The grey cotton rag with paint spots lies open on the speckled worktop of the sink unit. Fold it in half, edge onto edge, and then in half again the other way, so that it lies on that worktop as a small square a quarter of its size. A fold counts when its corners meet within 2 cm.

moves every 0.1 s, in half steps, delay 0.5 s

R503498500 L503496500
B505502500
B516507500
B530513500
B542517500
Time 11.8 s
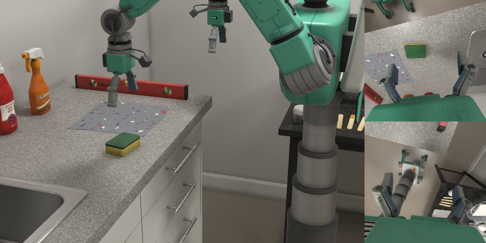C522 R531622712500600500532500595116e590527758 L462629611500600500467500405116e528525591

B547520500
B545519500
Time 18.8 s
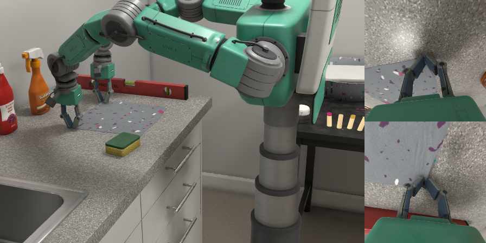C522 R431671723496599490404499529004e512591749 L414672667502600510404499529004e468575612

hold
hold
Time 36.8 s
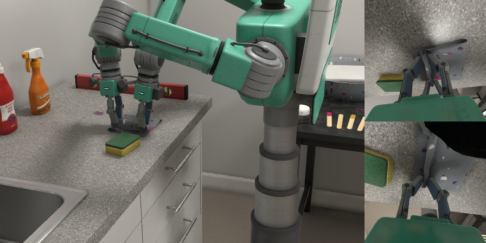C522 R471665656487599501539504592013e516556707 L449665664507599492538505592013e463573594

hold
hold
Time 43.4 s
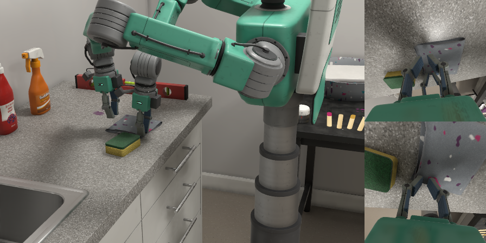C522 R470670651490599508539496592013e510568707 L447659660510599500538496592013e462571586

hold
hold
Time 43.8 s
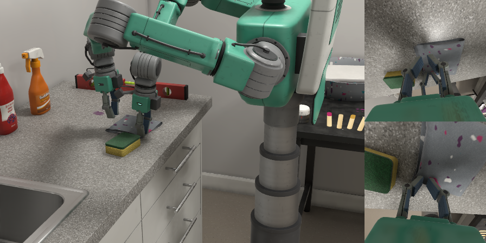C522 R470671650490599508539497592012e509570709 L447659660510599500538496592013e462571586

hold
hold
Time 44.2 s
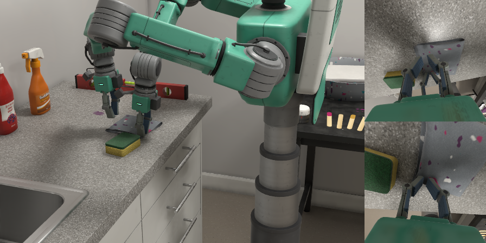C522 R470671650490599508539497592011e509570709 L447659660510599500538496592013e462571586

R503474503e499502514
R503456503e504486511
R504446501e508478509
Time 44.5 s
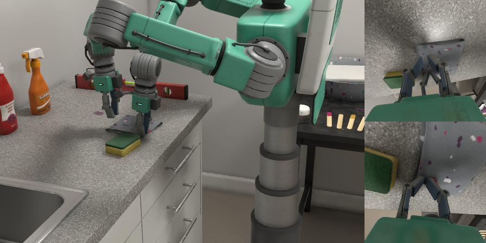C522 R470671650490599508539497592011e509570709 L447659660510599500538496592013e462571586

R504456501e505484507
R503470500e502494504
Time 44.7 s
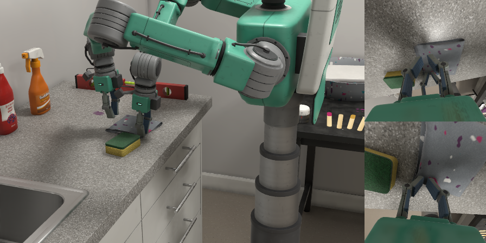C522 R470670650490599508539496592013e509570710 L447659660510599500538496592013e462571586

R502482501
hold
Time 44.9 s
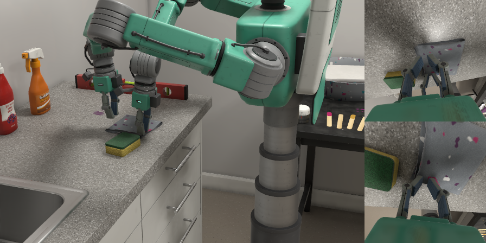C522 R470665651490599508539497592013e510568711 L446659660510599500538496592013e462571586

hold
hold
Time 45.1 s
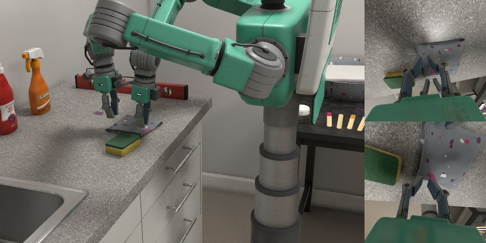C522 R470661651490599508539497592013e511566712 L447659660510599500538496592013e462571586

R504482501500502500540 L503480500499504502540
R506462499499504502540 L501460498497506500540
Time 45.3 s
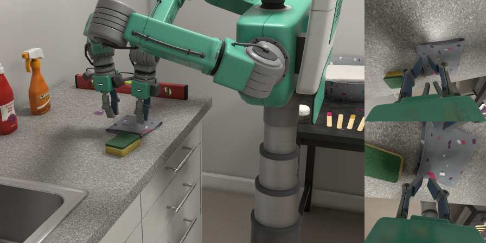C522 R470659651490599508539497592013e511565712 L447659660510599500538496592013e462571586

R514438496495508503540 L497436495495508503540
R524422494492510504540e520460519 L490422487493510505540
R535418490492510504540e523458519 L485418480492510504540
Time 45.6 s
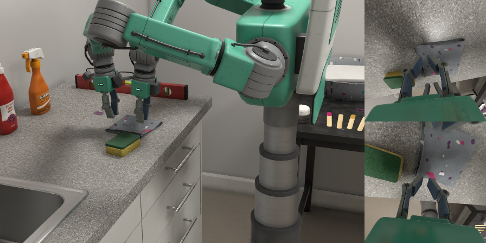C522 R470659651490599508539497592013e511565712 L447659660510599500538496592013e462571586

R539426488495510503540e523460513 L479424475493510502540
R533446488496508502540 L481444479495508503540
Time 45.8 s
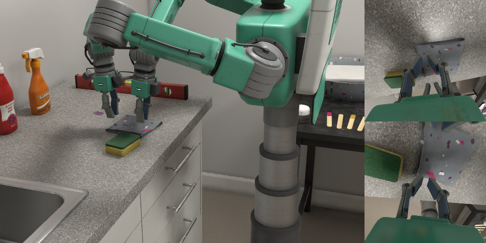C522 R470657651490599508540497592013e512562713 L446657660510599499540497592013e463569585

R523466491497504500540 L489466485496504502540
R514484496498500499540 L495486493497502500521
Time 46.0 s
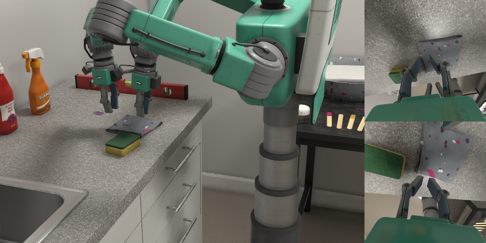C522 R473648650489599505544500590020e515557715 L445648659508600496544500590053e465564585

R504494501500500500518
hold
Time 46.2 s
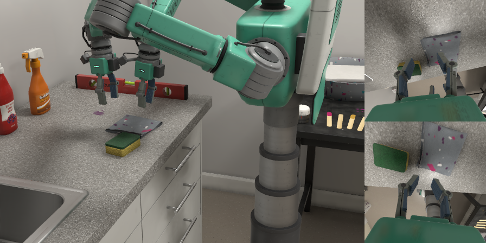C522 R477640648488599503547503588060e518552717 L443639656507600493547503588073e466561583

L504496501
L504496501
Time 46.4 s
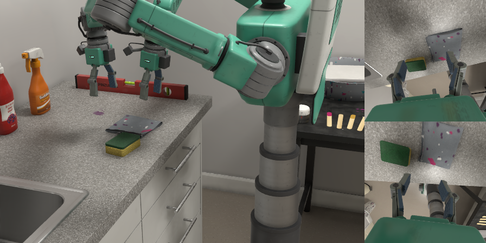C522 R479636647487599502548504587085e519549717 L441636654506600492548504587099e467559582

hold
hold
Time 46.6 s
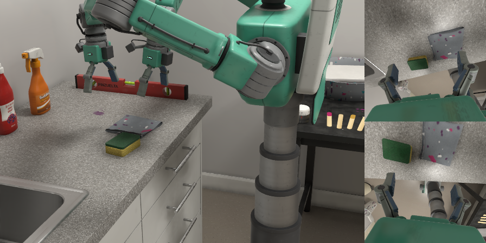C522 R480635647488599502548504587116e520549717 L441635654506599491549505587116e467559582

hold
hold
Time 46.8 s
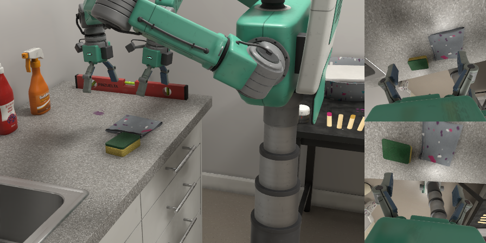C522 R479636647487599502548504587116e520549717 L441635654506599491549505587116e467559582

hold
hold
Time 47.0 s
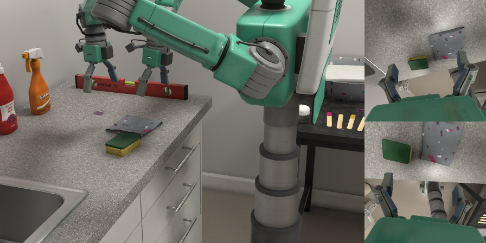C522 R479635647487599502548504587116e520549717 L441635654506599491549505587116e467559582

hold
hold
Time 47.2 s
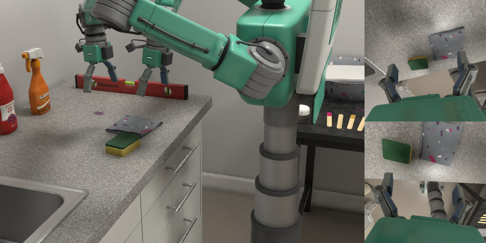C522 R479636647487599502548504587116e520549717 L441635654506599491549505587116e467559582

hold
hold
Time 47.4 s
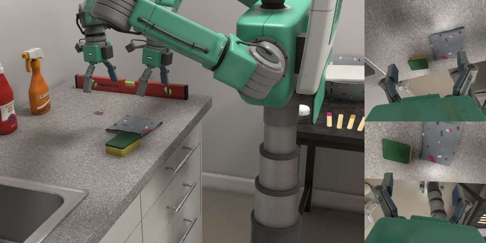C522 R479636647487599502548504587116e520549717 L441635654506599491549505587116e467559582

hold
hold
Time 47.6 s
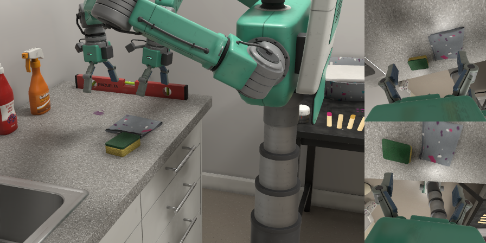C522 R479636647487599502548504587116e520549717 L441635654506599491549505587116e467559582

done
